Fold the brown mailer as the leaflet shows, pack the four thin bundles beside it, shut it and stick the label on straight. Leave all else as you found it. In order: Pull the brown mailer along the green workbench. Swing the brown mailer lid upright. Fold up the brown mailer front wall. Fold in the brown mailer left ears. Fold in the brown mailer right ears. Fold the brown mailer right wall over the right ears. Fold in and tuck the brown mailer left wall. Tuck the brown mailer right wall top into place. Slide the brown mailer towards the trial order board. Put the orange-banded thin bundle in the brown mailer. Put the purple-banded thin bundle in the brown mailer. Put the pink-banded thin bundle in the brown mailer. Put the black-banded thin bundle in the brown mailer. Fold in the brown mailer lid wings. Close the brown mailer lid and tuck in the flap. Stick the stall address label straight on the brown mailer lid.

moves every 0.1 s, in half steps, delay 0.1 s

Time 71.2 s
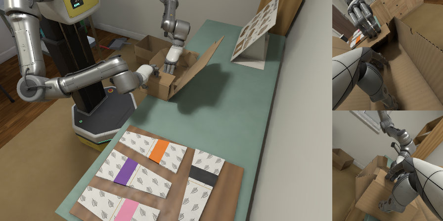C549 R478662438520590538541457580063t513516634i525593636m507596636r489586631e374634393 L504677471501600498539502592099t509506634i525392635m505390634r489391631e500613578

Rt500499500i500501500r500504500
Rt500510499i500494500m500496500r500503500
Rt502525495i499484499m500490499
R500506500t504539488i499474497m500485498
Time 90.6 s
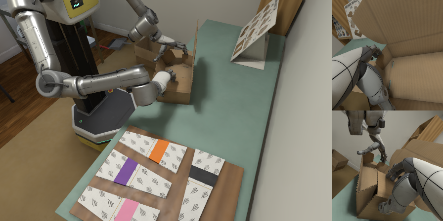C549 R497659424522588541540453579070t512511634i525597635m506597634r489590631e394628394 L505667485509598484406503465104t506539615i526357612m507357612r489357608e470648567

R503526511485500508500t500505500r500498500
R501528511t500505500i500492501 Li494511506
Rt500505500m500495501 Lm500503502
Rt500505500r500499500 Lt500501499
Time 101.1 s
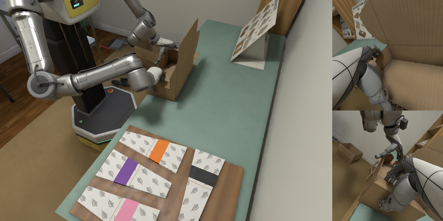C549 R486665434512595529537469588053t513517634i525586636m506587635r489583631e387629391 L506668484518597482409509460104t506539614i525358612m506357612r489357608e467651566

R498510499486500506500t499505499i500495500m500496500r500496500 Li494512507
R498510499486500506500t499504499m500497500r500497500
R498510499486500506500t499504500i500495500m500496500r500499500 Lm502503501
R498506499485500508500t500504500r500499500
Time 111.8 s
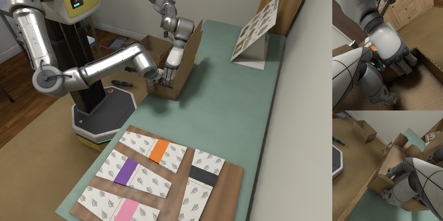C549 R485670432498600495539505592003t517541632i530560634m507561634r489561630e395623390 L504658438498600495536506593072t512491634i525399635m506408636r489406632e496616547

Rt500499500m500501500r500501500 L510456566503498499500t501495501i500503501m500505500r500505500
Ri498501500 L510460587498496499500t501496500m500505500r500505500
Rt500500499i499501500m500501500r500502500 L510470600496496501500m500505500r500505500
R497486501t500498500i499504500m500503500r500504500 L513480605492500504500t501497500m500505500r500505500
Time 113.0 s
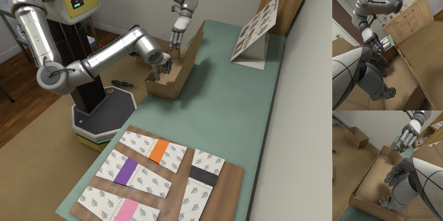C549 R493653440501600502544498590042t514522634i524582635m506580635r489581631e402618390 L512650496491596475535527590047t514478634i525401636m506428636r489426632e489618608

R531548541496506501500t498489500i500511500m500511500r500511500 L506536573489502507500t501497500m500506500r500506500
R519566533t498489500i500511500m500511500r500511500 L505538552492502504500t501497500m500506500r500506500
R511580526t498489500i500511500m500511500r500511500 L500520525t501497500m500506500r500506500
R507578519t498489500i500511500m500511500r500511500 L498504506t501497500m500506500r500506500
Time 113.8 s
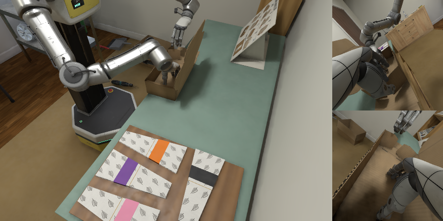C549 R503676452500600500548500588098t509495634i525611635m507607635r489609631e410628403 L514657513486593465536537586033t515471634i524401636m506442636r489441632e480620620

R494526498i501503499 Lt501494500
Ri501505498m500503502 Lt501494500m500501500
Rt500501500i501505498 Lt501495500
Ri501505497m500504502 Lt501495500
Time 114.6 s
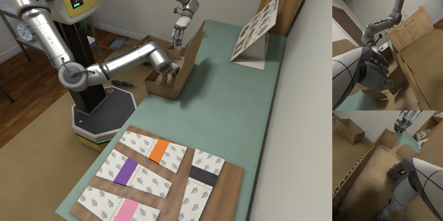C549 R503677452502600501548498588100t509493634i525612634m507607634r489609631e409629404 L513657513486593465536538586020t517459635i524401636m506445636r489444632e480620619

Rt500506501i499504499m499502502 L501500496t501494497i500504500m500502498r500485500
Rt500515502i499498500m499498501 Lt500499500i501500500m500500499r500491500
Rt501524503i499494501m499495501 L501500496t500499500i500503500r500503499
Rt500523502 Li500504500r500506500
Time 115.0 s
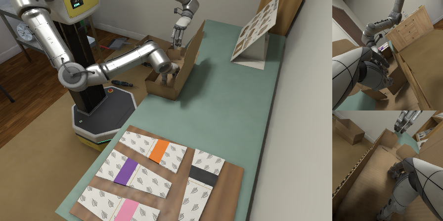C549 R503677452502600501548498588101t509494634i525615632m507607635r489609631e409629404 L513657513486593465536538586014t518454634i525403636m506445635r489434632e480620619

Rt500523503i500495502 Li500504500r500506500
Rt500515502i500497502m499496502 Li500504500r500504500
Rt500510501i500501501m499497501 Li500504500
Rt500506501i500503500m499498502 Li500504500
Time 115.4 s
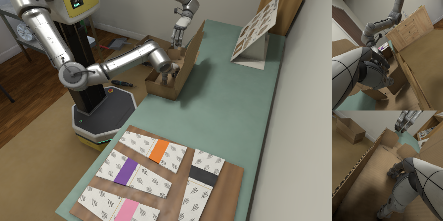C549 R503677452502600500548499588094t510497635i524607635m507608634r489609631e410629404 L513657513486593465536538586012t518454635i525407636m506445635r489442632e480620619

Rt500505500i500504499 Li500505500
Rt500504501m499499502 Li500505500
R494524498t500504500i500502499 Li500505500
Rt500503500i500502499m499501501 Li500505500
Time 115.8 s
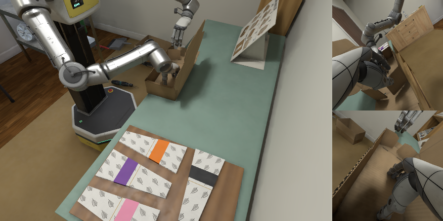C549 R503677452502600500548499588097t510496634i525611635m507607634r489609631e410629404 L514657513486593465536538586010t518454635i525413636m506445635r489445631e480620619

Rt500502500i500502499 Li500505500
Rt500501501i500502500 Li500505500
Li500506500
Ri500501500 Li500506500
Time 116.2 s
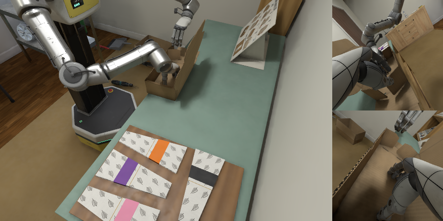C549 R503677452502600500548499588099t509495634i525613634m507606634r489609631e410629404 L514657513486593465536538586006t518454635i525419636m506445635r489445631e480620619

Rt500503500i500499500 L499502497i500506500
Rt500505501i500498501m500501502 L497530497i500506500
Rt500506501i500498501 L494558492i500506500
Rt500505501 L500546479i500506500
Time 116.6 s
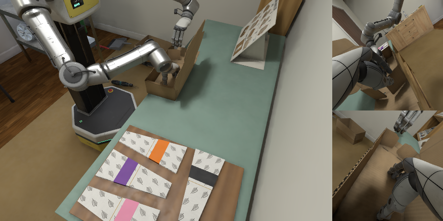C549 R503677452502600500548499588099t510495634i525613634m507606634r489609631e410629404 L513660513486593465536538585003t518454635i525427636m506445635r489445631e479622618

Rt500504501 L507516464i500506500
Rt500504501 L511500459i500506500
Rt500503501 L508500461i500506500e520500469
Rt500504501 L506498462i500506500
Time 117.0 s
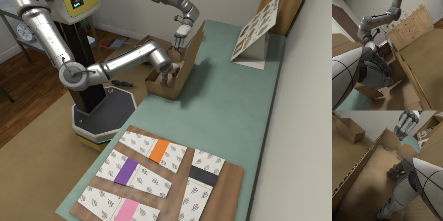C549 R503677452502600500548499588097t510496634i525612635m507606634r489609631e410629404 L514666506485593465536538585000t518454635i525434636m506445635r489445631e480625612

Rt500505501 L502498461i500506500
Rt500508501i500498500m499500502 L493498462i500506500
Rt500508501m499499502 L484500465t501493498i499504499m500502500
Rt500507501i500499500 L476500469t503477491i498511495m500507497
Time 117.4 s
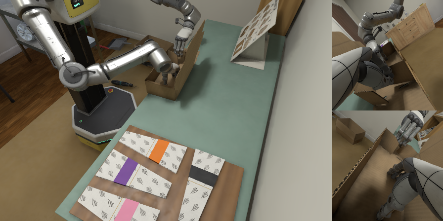C549 R503677452502600500548499588097t510496635i525611635m507606634r489609631e410629404 L515666498485593465536537586000t518455635i525442636m506445635r489445631e483626606

Rt500505501i500501500m499500502 L470498476t502484494i499507496m500505498
Rt500503500i500502499 L466500481t500494498i500503499m500502499
Rt500502500i500503499m500501501 L465500485t500500499i500501500m499500500
Rt500501500 L475500492
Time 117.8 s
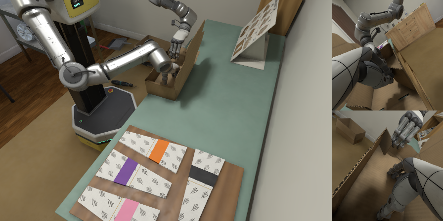C549 R503677452502600500548499588097t510496634i525611635m507607634r489609631e410629404 L509666493486593465536537586000t518452634i525442635m507446635r489445631e483628605

Rt500501500
Rt500502501 L498500499t501497499i499501499m500501499
L502498501
Rt500502500 L519496506
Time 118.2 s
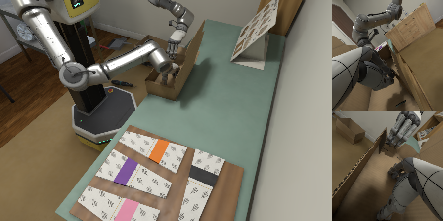C549 R503677452502600500548499588099t510495634i525614634m507606634r489609631e410629404 L505666492486593465536537586000t518454634i525442636m506446635r489445631e482629605

Rt500505501i500498501m499500502 L539490515t500496499i500502499
Rt500508501i500496501m499499502 L543476522
Rt500508501i500497501 L535464524
Rt500507501i500499500m499500502 L526454523
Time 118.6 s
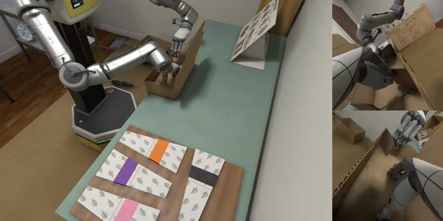C549 R503677452502600500548499588098t510495634i525612635m507606634r489609631e410629404 L512663495486593465536538585000t518453634i525442635m506446635r489445631e484626605

Rt500504501i500501500 L522452524
Rt500503501i500502500m500500502 L541470523
Rt500502500i500502499 L563498520
Rt500501500i500502499m500501502 L570518518
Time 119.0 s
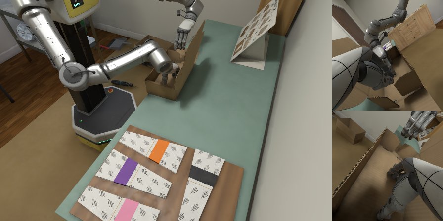C549 R503677452502600500548499588097t510496634i525612635m507607634r489609631e410629404 L519655501486593465536538585000t518453634i525442635m506445635r489445631e487621608

Rt500503501i500500499 L560530515
Rt500504501 L537548508
Rt500505501i500499501m499501502 L515560499
Rt500508501i500497501m499499502 L489542488
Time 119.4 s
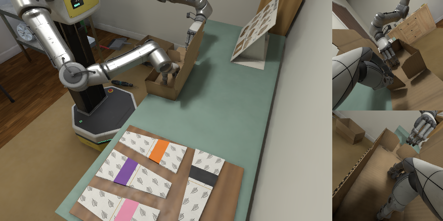C549 R503677452502600500548499588098t510496635i525613634m507606634r489609631e409629404 L532662504485592465536538585000t518453634i525442635m506445635r489445631e489621601

Rt500514502i500494502m499498502 L472516483
Rt500512502i500496501 L464502480e493504508
Rt500508501i500501500m499499501 L462498480
Rt500505500i500503499m499499501 L465498478
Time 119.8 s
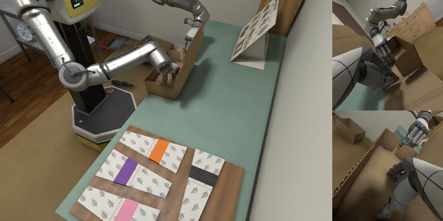C549 R503677452502600500548499588095t510496635i525608635m507607634r489609631e409629404 L527667501486593465536537586000t518453634i525442635m506445635r489445631e487624601

Rt500503500i500503499m500500501 L471500474
Rt500502501i500503499 L479500468
Rt500502501 L484500464
Rt500501500i500502499m500501502 L494500460
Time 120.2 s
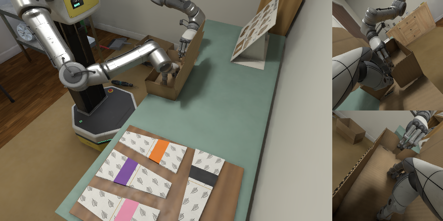C549 R503677452502600500548499588098t510495634i525612634m507607634r489609631e410629404 L521667496486593465536537586000t518453634i525442635m506445635r489446631e486626601

Rt500505500i500499500m499500502 L504498461
Rt500509501i500497501m499499502 L510498461
Rt500508501 L515500465
Rt500506501i500499500m499500501 L512500476
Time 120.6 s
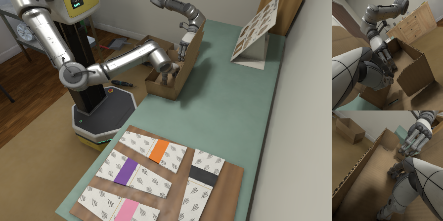C549 R503677452502600500548499588098t510495634i525612634m507607634r489609631e410629404 L521667487486593465536538586000t518453634i525442635m506445635r489446631e488627594

Rt500504501i500502500m500500502 L505500491
Rt500503501
Rt500502501m499501502 L497498501
Rt500501500i500501499 L490494520
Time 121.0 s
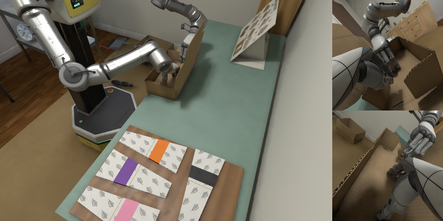C549 R503677452502600500548499588098t510495634i525613635m507607634r489609631e410629404 L523667484486593465536538586000t518453634i525442635m506445635r489446631e489626591

L484490539
L486478546
Rt500503501i500500499 L491466541
L497454535
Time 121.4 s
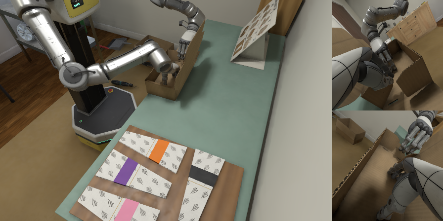C549 R503677452502600500548499588099t510495634i525614634m507606634r489609631e409629404 L520664491486593465536537586000t518453634i525442635m506445635r489445631e487626598

L502450528
Rt500506501i500498501m500500502 L503466516
Rt500512501i500495502m500498501
Rt500518502i500492503m500496502
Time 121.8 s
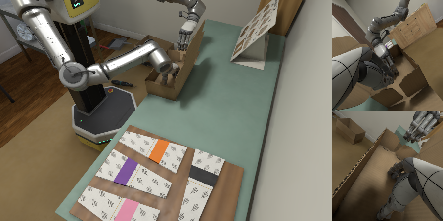C549 R503677452502600500548499588098t510496634i525613633m507606634r489609631e410629404 L520655498486593465536537586000t518453634i525442635m506445635r489445631e488621605

Rt500515502i500495502m500497502 L501500498
Rt500510501i500501500m499498502
Rt500505501i500504499m499499502 L501500517501496503500t500499500i499500500m500499500r500497500
Rt500503500 L507500559505484510500t497514502i501487502m501484503r500488502e484486550
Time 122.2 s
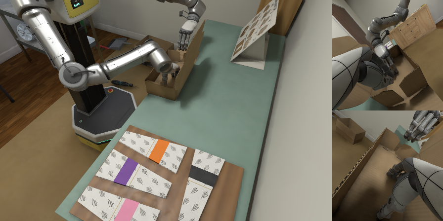C549 R503677452502600500548499588095t510497635i525608636m507608634r489609631e410629404 L520655498486593465536537586000t518453634i525442635m506445635r489445631e488621604

Rt500502500i500504498m499500501 L508502593506476514500t494532502i503470502m501464503r499469502e471478577
Rt500501500i500503499 L509504604505474516500t494539500i500465500m500463500r500460500
Rt500501500 L505510602507474519500t495531498i498473498m500476498
L498520598506476521500m500487498
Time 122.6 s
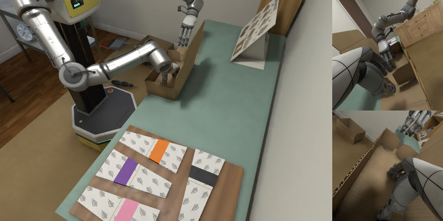C549 R503677452502600500548499588098t510495634i525612634m507606634r489609631e409629404 L522655515483593466519537591049t513480636i527415637m507414638r488416634e482617619

Rt500501501i500501500 L489528593503478522500i499495499m500494499
Rm500502502 L480538588500478521500r500499499
L477544581497480516500
Rt500503500i500499500 L473548567491482508500
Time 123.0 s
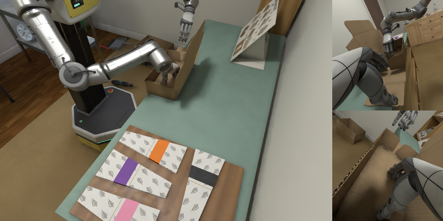C549 R503677452502600500548499588099t509495634i525615634m507606634r489609631e410629404 L520661537475590464496536593079t511497634i525401635m507402636r489401632e470615634

Rt500507501i500496501m500500502 L470548555486484498500
Rt500510501i500495501 L470548543483486488500
Rt500509501i500497501 L471548533481488479500e421540517
Rt500507501 L470548528479488474500e418548508
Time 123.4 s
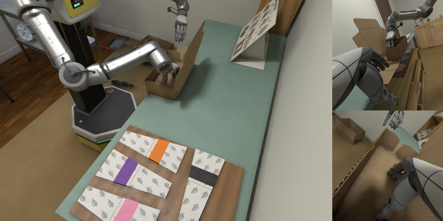C549 R503677452502600500548499588097t510496634i525611635m507607634r489609631e409629404 L514671549481586452485545588079t511497634i525401635m507401635r489401631e454620642

Rt500504501i500502500 L471550524479490474500
Rt500503500i500503499m499500501 L475554519480490477500
Rt500502500 L483558507483492480500
Rt500501500i500502499 L497564491490494486500
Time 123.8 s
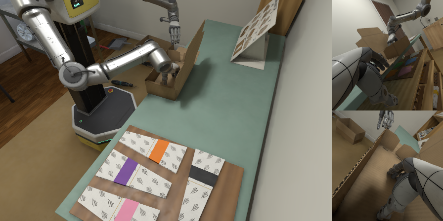C549 R503677452502600500548499588098t510495634i525612635m507607634r489609631e410629404 L509682555501578438488562578079t511497634i525401635m507401635r489401631e435632642

Rm500501502 L515562471494496492500
L535544450
Rt500501501i500501500m500502502 L538524447e544518459
L520508469e527504481
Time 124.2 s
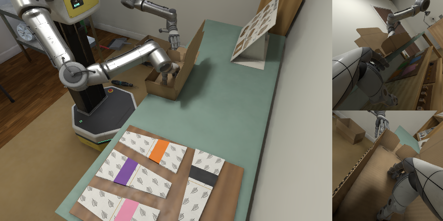C549 R503677452502600500548499588099t509495634i525614634m507606634r489609631e410629404 L512695549508574433490567573079t511497634i525401635m507401635r489401631e435643631

Rt500501500 L507500492e509498497
R492524498499500504500t500505501i500497501m500501502
Rt500510501i500495501m500500501
Rt500509502 L503488499m498499500
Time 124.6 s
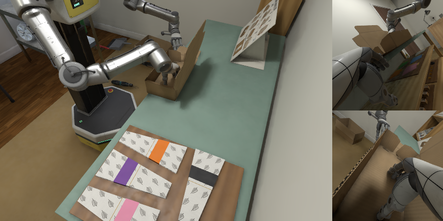C549 R503677452502600500548499588099t509495634i525614634m506606634r489609631e410629404 L515696545509574433491567573079t511497634i525401635m508402635r489401631e438644628

Rt500508501 L503466497502502501500
Rt500505501i500502500m501500502 L506446495m498498500
Rt500503500i500503499 L506438494499504502500
Rt500502500m501500502 L506440489499506502500
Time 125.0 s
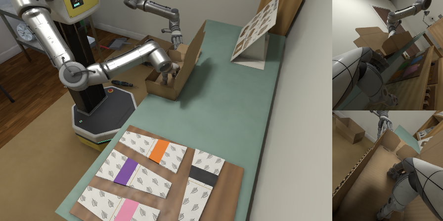C549 R503677452502600500548499588097t510496634i525610635m506607634r489609631e410629404 L516690545508574434492567574079t511497634i525401635m507402635r489401631e438642631

Rt500501500i500502499m501501502 L507442483499506502500e526474519
L509442480501508503500e531472514
Rt500505501i500499500m501500501 L508444475501512503500m498498499e537478503
Rt500505501 L510446469500514500500e541482496
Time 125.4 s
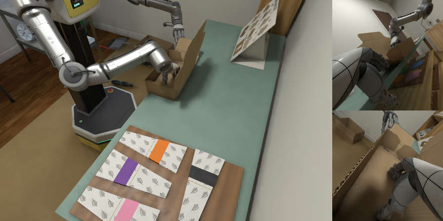C549 R503677452502600500548499587099t509495634i525613634m506606634r489609631e410629404 L517677542504574433495567574079t511497634i525401635m506401635r489401631e443636634

Rt500505501 L511450466500516500500m500499500e547484490
Rt500505501m501500502 L510454463500518500500e550486482
Rt500503501i500501500 L508456461500518500500e551488478
Ri500502500m501501502 L506458456500520500500t500497500i500503500m501502500r500502500
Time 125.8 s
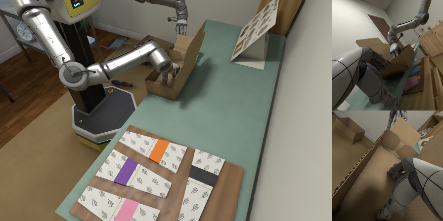C549 R503677452502600500548499587098t510495634i525612634m506607634r489609631e410629404 L519667535496574433504567574080t511497634i525401635m505401635r489401631e453633632

Rt500501500 L502462453500520500500t500495500m501501500
Rt500505501i500499501m501500502 L501464450502518501500t501486500i500508501m501504500
Rt500509501i500496501m501499502 L497466449502516501500t500499500i500501500m500501500
Rt500508501 L495468448503514499500t499503500i500499500
